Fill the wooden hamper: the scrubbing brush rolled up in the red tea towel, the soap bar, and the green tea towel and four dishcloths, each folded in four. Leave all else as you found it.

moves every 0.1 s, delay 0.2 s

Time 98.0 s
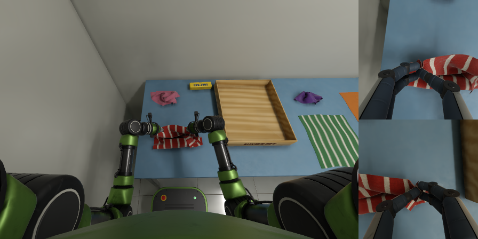C560 R523696344507593536600491504000t500494642i512508645m488508644e556654241 L466696341502594535600496506000t500505642i512494644m488494644e445654235 E500560

R501500476504500500500 L501500476504500500500
R501502476504500500500 L501502477504500500500
R502505477504500500500 L501504478503500500500
R502506478504500500500 L502506478503500500500
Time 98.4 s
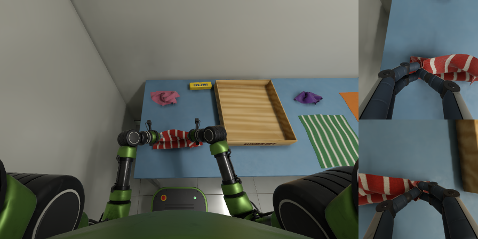C560 R524696335507591541599490503000t500494642i512508645m488508644e560653230 L466695332501591541600496506000t500504642i512494644m488494644e444651223 E500560

R502508479503500500500 L502508479503500500500
R501510479503500500500 L502511479504500500500
R501513479503500500500 L501513479504500500500
R501514480503500500500 L501514479504500500500
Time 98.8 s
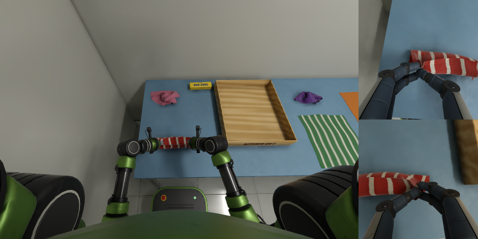C560 R525698327507589545599490503000t500494642i512508645m488508644e563650220 L467697325501590544600496506000t500504642i512494644m488494644e443649213 E500560

R501516481504500500500 L501515480503500500500
R501516482 L501516482503500499500
R501511487502500500500 L501511488
R501505494 L500505494501500500500
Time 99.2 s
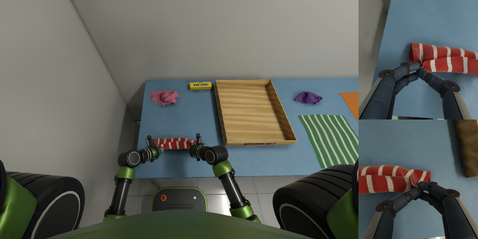C560 R525703320508587549599490502000t500494642i512508645m488508644e567647213 L467702318501587548600495506000t500504642i512494644m488494644e442645204 E500560

L500501499
hold
hold
hold
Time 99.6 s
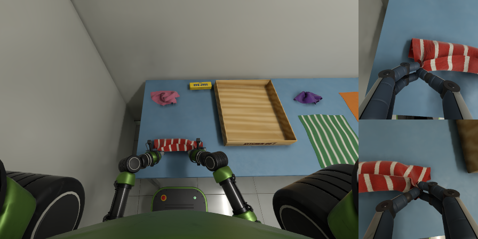C560 R525705317508586550599490502000t500494642i512508645m488508644e569646210 L467705315502587550600495505000t500504642i512494644m488494644e441643202 E500560

hold
R499500500 L500500500
R499500501 L500500501
hold
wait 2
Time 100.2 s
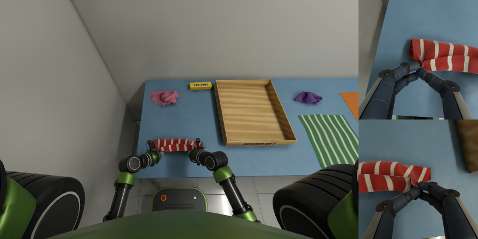C560 R525706317508586550599490502000t500494642i512508645m488508644e569646210 L467705315502587550600495506000t500504642i512494644m488494644e441643202 E500560

R500504496503500500500 L500504497503500500500
R501508493506500500500 L500508494506500500500
R501511490508500499500 L500511491508500500500
R501510490509500499500 L499510491509500499500
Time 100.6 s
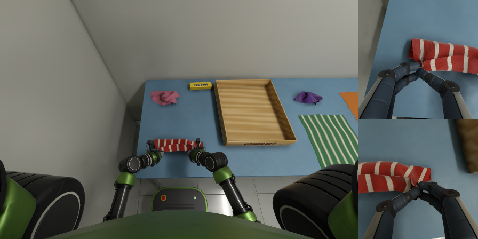C560 R525706317508585552599490502000t500494642i512508645m488508644e570646210 L467706315502586551600495505000t500504642i512494644m488494644e441643201 E500560

R501510491509500500500 L499510492509500499500
R501510493509500500500 L498510494509500500500
R501511495509500500500 L499511496509500500500m500514493
R500511496509500499500 L499511497509500500500
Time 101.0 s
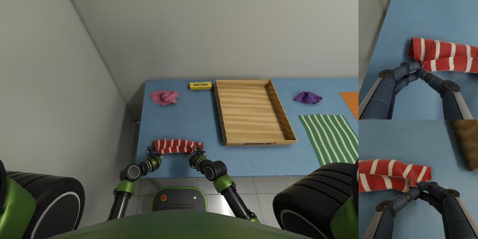C560 R526710314508579561599489501000t500494642i512508645m488508644e574643206 L467710312502580560600493505000t500504641i512494644m488494644e440640197 E500560

R500510497509500500500 L500510498509500499500
R500509498509500500500 L500510499509500500500
R500510499508500500500 L500510499509500500500
R500510499508500499500 L500510499508500500500
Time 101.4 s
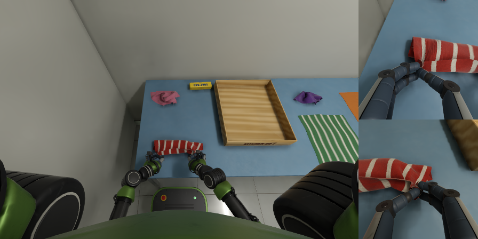C560 R526714313509572569599489499000t500494642i512508645m488508644e579642205 L467713311503572569600492504000t500504641i512494644m488494644e440639194 E500560

R500510500508500499500 L500509500508500499500
R500509500509500499500 L500509501508500499500
R500509501509500500500 L499509501509500500500
R500508501508499500500 L499509501508500500500
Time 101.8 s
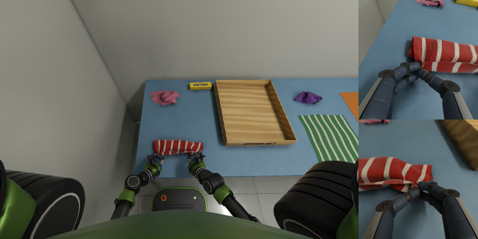C560 R526717313509564576599488498000t500494642i512508645m488508644e582641207 L467717311503565576600492503000t500504641i512495644m488495644e439639194 E500560

R500506500505500500500 L499506501506500500500
R500503500503500500500
hold
hold
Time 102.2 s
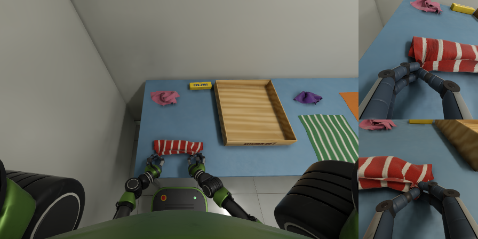C560 R526720313509557582599488497000t500494642i512508645m488508644e584642209 L467719312503557582600491502000t500504641i512495644m488495644e439640196 E500560

hold
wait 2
Rt500515492i500487494m500486494 L499500500t500485492m500513494
R502500499t500513493i500489495m500489495 L498500500t500493497i500506497m500506497
R503500499t500508496i500493497m500493497 L497500499t500505502i500496501m500496501
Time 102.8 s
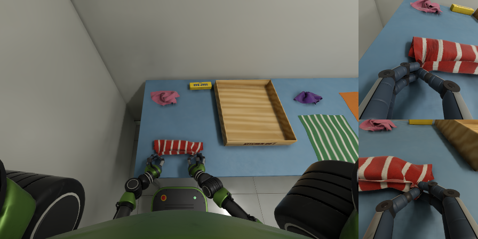C560 R526720314509556582599488497000t500494642i512508645m488508644e584642210 L467719312503557582600491502000t500504641i512495644m488495644e439640196 E500560

R503500499t500497501i500502500m500502500 L497500499t500512504i500491502m500491502
R503500499t500488504i500509502m500509502 L497500499t500516504i500488502m500487502
R503500499t500488504 L496500500t500510503i500492502m500492502
R503500499t500486503i500511502m500511502 L496501500t500508501i500492501m500492501
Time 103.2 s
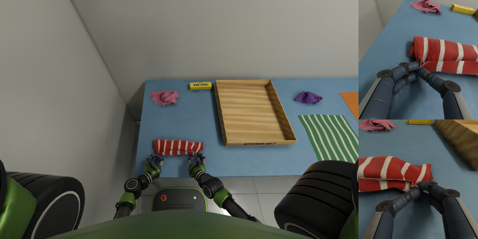C560 R527720313509556582599488497000t500494642i512508645m488508645e584642209 L466720312503557582600491502000t500509643i512491645m488491645e441640195 E500560

R503500499t500494501i500505501m500505501 L497501500t500504500i500496500m500496500
R504500499t500493500i500507500m500507500 L497501500t500506500i500494500m500492500
Rm500505500 L497500500m500492500
R502500500 L497500500m500492501
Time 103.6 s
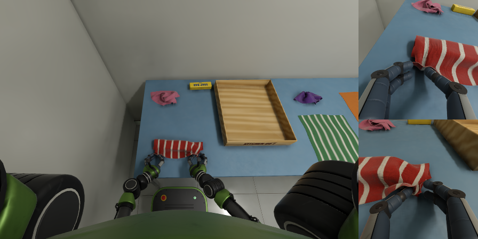C560 R528720313509556582599488497023t500479646i512519647m488519647e584641208 L465720312503557582600491502022t500521646i512481647m488482646e444640195 E500560

Lm500493501
hold
hold
hold
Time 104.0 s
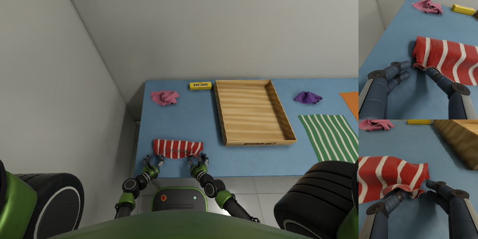C560 R528720313509556582599488497031t500475646i512523647m488523647e583641207 L464719312503557582600491502031t500525646i512477647m488476646e446640195 E500560

R501500494498500500500t500499500i500501500m500501500 L499501495497500500500t500501500i500498500m500495501
R501499488495500500500t500498500i500502500m500502500 L499500489495500500500t500502500i500497500m500494501
R501498484494500500500i500502500m500502500 L498499485494500500500
R501498484494500500500t500498500i500503500m500503500 L498499485494500500500t500502500i500498500m500494501
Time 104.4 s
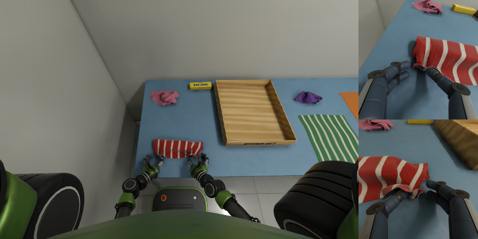C560 R529720312509557582599488497032t500475646i512524647m488524647e583641206 L464719311503558582600491502032t500525646i512476647m488475646e446639195 E500560

R501497486494500500500i500502500m500502500 L499498488494500500500m500496500
R501497488494500500500t500498500i500502500m500502500 L499497491493500500500t500502500i500498500m500497500
R501496492494500500500 L499496494494500500500m500499500
R501496494493500500500t500497500i500503500m500503500 L498496496493500500500m500502500
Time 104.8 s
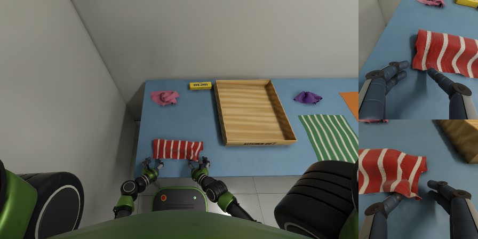C560 R529719306509563577599488498037t500473646i512527647m488527647e587638205 L463719306503564577600492503039t500528646i512473647m488469647e448637191 E500560

R501496498491498500500 L498495499491500500500m500503500
R500495500489495500500t500497500i500503500m500503500 L498494501488500501500m500503500
R499493502488493501500t500497500i500503500m500503500 L498493503487500501500
R498492503487493501500t500497500i500503500m500503500 L497492504486500501500
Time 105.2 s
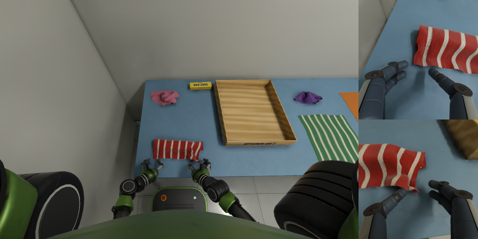C560 R530718304509570571599488500042t500470646i512529647m488529647e586637202 L463718304503571571600492503041t500529646i512472647m488470647e449636190 E500560

R499491503487493501500t500497500i500503500m500503500 L495492505486500500500
R500492503487493501500t500497500i500503500m500503500 L495491506486500500500
R501491504487493501500t500497500i500503500m500503500 L495489508486500501500
R501490505487493501500t500497500i500504500m500504500 L494488509485500501500
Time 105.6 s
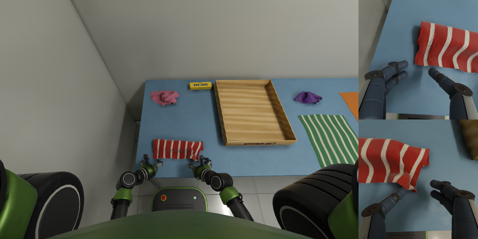C560 R530716304503580560599489510049t500467646i512532647m488532647e574639197 L462715305503581558600494504040t500529646i512472647m488472647e449638193 E500560

R501489506486493500500t500497500 L493487511485500501500
R501488507487493500500t500496500i500504500m500504500 L493487512486500501500
R501488509487493500500 L493486513486500501500
R501488510487493500500t500496500i500503500m500504500 L493485514486500501500
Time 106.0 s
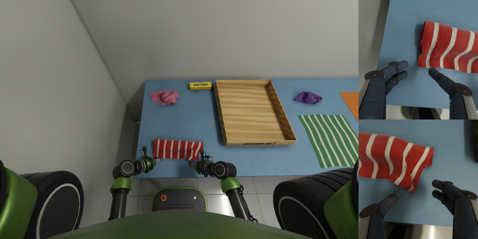C560 R530712305497589546598493520056t500463646i512536647m488536647e564642201 L460711307502591542600495505040t500529646i512472647m488472647e450642200 E500560

R501487512486493500500i500503500 L492484516486500501500
R501486513486493501500t500496500i500504500m500504500 L492484518485500501500
R501485515486493501500i500504500 L491483521485500500500
R501485515488493500500 L491483521486499500500
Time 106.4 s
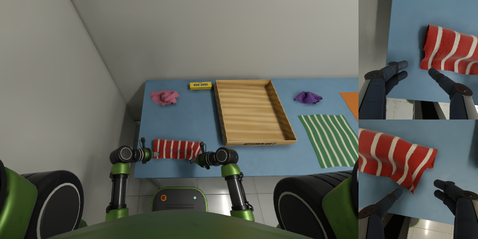C560 R530708308493595531595497530063t500459646i512539647m488540647e559647211 L457706312501597526600497506040t500529646i512472647m488472647e449648211 E500560

R501490511492495500500 L494488515
R500495505496498500500m500501500 L497494506496500501500
hold
hold
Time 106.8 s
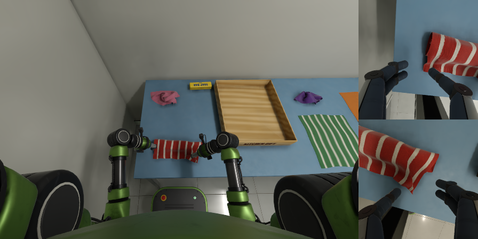C560 R530703312491598516593503538069t500456646i512543647m488542647e557652224 L454701318501599510600499507040t500529646i512472647m488472647e448652226 E500560

L500499499500500500500
hold
hold
R500498500 L500498500
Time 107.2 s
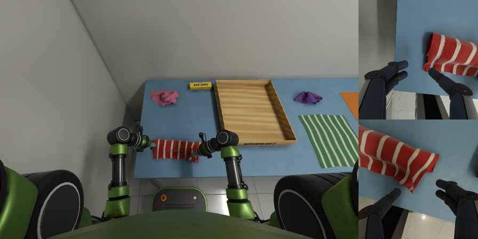C560 R530703313490598515593503538069t500456646i512543647m488543647e557652226 L454700319500600509600500507040t500529646i512472647m488472647e447652228 E500560

R500492499e500493501 L500492499e500493500
R500483499e500484501 L501483499e500484500
R500474499e500477501 L501474499e500477500
R500469499e500475501 L500469499e500475500
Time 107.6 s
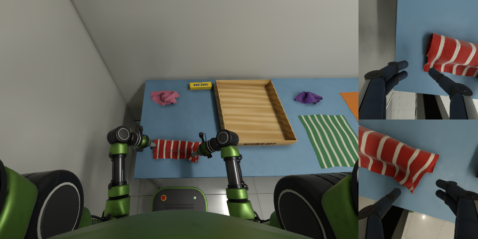C560 R530703313490598515593503538069t500456646i512543647m488543647e557652225 L454700319500600509600499507040t500529646i512472647m488472647e447652227 E500560

R500470499e500475501 L500470499e500475500
R500473499e500475501 L500473499e500475500
R500475499e500475501 L500475499e500475500
R500476499e500475500 L500475499e500475500
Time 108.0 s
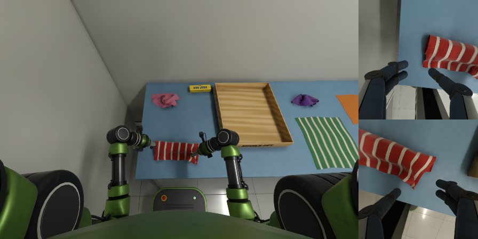C560 R530701313490598515593503538069t500456646i512543647m488543647e557652226 L454698319500600509600499507040t500529646i512472647m488472647e447652228 E500560

R500479499e500475500 L500479499e500475500
R500486499e500480500 L500486499e500480499
hold
hold
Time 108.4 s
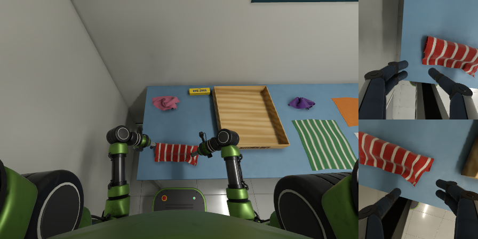C560 R530701313490598515593503538069t500456646i512543647m488543647e557652225 L454699319500600509600499507040t500529646i512472647m488472647e447652228 E500560

hold
hold
R499500500500499500500t500499500i500501500m500501500
R494506502501495500500 L499500501
R488512506503490501500t500498500i500502500m500502500 L497500503
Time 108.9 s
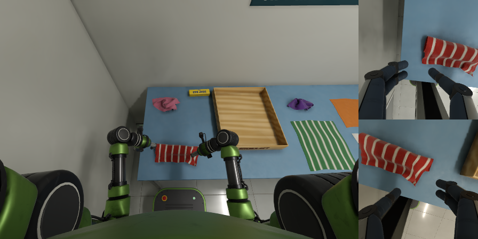C560 R530703313490598515593503538069t500456646i512543647m488543647e557652225 L454700319500600509600499507040t500529646i512472647m488472647e447652227 E500560

R484516508504486502500 L496501505501499500500
R483516510504485502500t500497500i500502500m500503500 L496501505
R483516509504485502500m500502500 L496501505501499500500
R484516509505485502500t500498500i500502500m500502500 L496500505
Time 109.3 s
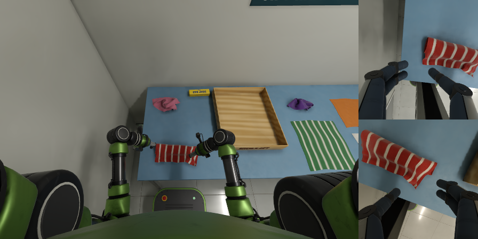C560 R526706315488598516588503547072t500455646i512544647m488544647e557653229 L453700320500600509600499507040t500529646i512472647m488472647e447653229 E500560

R484515508505485502500i500502500 L496500505501499499500
R485514508504485502500t500498500i500503500m500502500 L496500504
R485513507504485502500i500502500 L496501504502499500500
R485513507504485502500 L496501505
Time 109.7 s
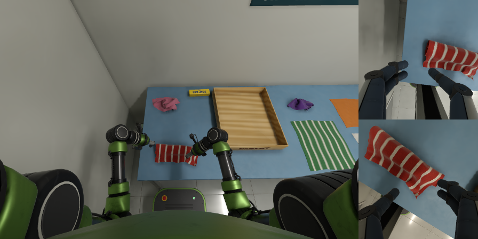C560 R520712319482597519577502563076t500453646i512546647m488546647e557653234 L452701322500600510600499508040t500529646i512472647m488472647e447653230 E500560

R485513506503485501500 L496501505
R485512507501485501500i500501500m500501500 L496500505501500500500
R486511507500485500500 L496500504
R485509508500485500500 L496501504501499500500
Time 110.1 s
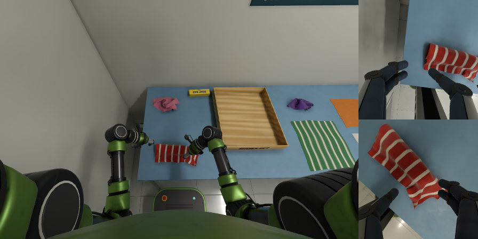C560 R515718322477595519564500577079t500451646i512548647m488547647e557654241 L450701324500599512600499509040t500529646i512472647m488472647e448653231 E500560

R485509507500485500500 L496501504
R485509507500485500500t500499500m500501500 L496500505501499500500
R486509507500485500500 L496500505
R487508507500485500500 L496500505501499499500
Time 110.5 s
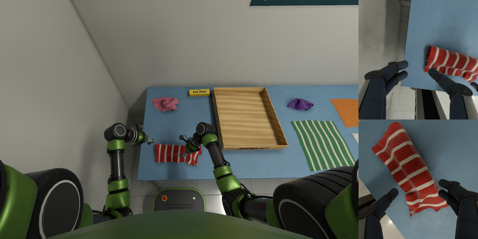C560 R509722324473595515548500588080t500451646i512548647m488548647e554654249 L449702326500599512600499510040t500529646i512472647m488472647e448653233 E500560

R487509506500485500500 L496501504501499499500
R488509505500485500500t500499500i500501500m500501500 L496501504502499500500
R489510503500485500500 L496501504
R491511502500486500500 L496500505
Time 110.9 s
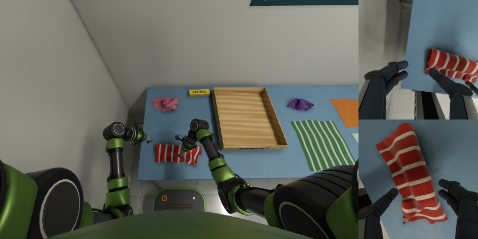C560 R504725327471595509530500595081t500450646i512548647m488548647e551653258 L447702328501599513599498511040t500529646i512472647m488472647e447653234 E500560

R493512501500489500500 L496500505501499500500
R493512501500493500500 L496500505
R494513500500496500500 L496501505
R494514500501497500500 L497501505501500500500
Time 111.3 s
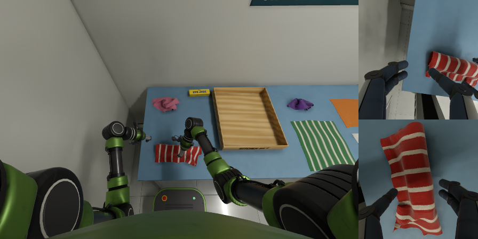C560 R500730328470595504513500599082t500450646i512549647m488549647e548651266 L446703330501599515599498511040t500529646i512472647m488472647e447654236 E500560

R495515500501497500500 L497501504501499500500
R495515500500497500500 L496500504
R496516499500496500500 L496500504501499500500
R497516499 L496500505
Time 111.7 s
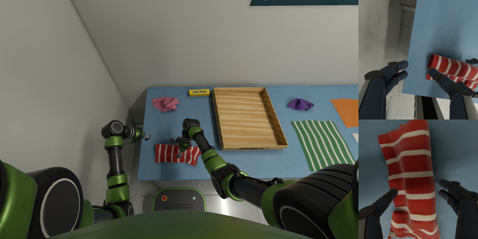C560 R498735328470595503508500600082t500450646i512549647m488549647e546650269 L444703332501599516599497512040t500529646i512472647m488472647e447654237 E500560

R499511500500498500500 L498500503501500500500
hold
hold
hold
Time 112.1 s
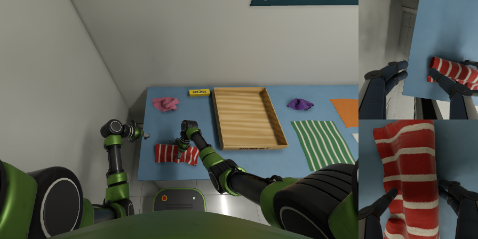C560 R497741328470595501505500600082t500450646i512549647m488549647e544649274 L443703334501599517599497513040t500529646i512472647m488472647e447654239 E500560

hold
hold
hold
R501499499
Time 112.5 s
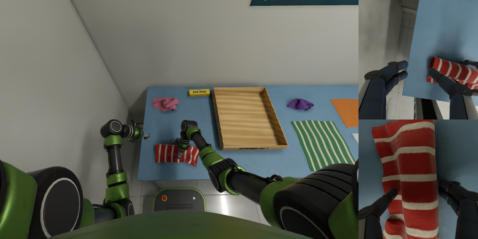C560 R497741328470595501504500600082t500450646i512549647m488549647e544649274 L443703334501599517599497513040t500529646i512472647m488472647e447654239 E500560

hold
R501499498
hold
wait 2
R500500500t500501500i500499500m500499500
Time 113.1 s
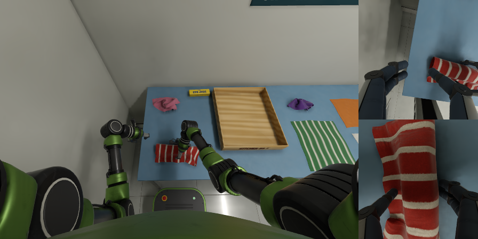C560 R497741328470595501504500600082t500450646i512549647m488549647e544649274 L443703334501599517599497513040t500529646i512472647m488472647e447654239 E500560

R500501500t500506500i500495500m500495500
R500501501t500504500
Rt500504500
R501500500t500506500i500495500m500495500
Rt500500499i500499500m500499500
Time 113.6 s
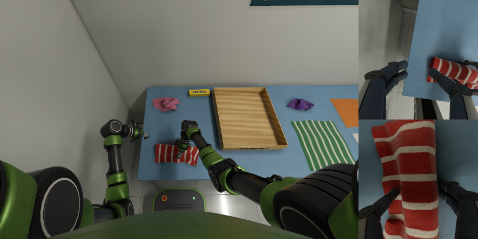C560 R497741328470595501504500600075t500454646i512546647m488546647e544649274 L443703334501599517599497513040t500529646i512472647m488472647e447654239 E500560

Rt500505500i500495500m500495500
Rt500511498i500491499m500491499
Rt500518497i500486498m500486498
R500500499t500517497i500486498m500486498
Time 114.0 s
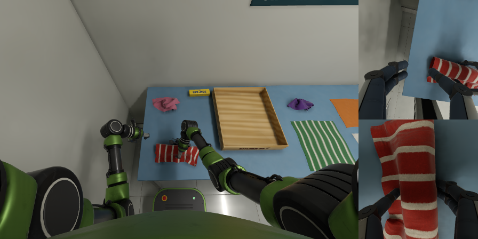C560 R497741329470595501504500600069t500457646i512542647m488542647e544648275 L443703334501599517599497513040t500529646i512472647m488472647e447654239 E500560

Ri500490499m500488499
Rt500507500i500493500m500491500
Rt500506500i500494500m500493500
Rt500502500i500498500m500498500
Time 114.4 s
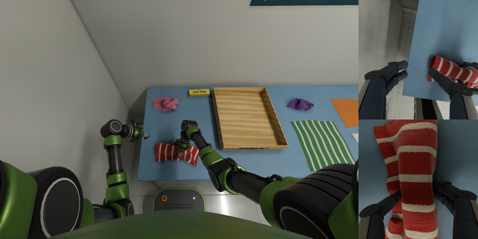C560 R497741329470595501504500600048t500468644i512532646m488534646e544648275 L443703334501599517599497513040t500529646i512472647m488472647e447654239 E500560

Rt500498500i500502500m500501500
Rt500499500i500501500
Rt500500501m500500501
hold
Rt500507499i500495499m500494499
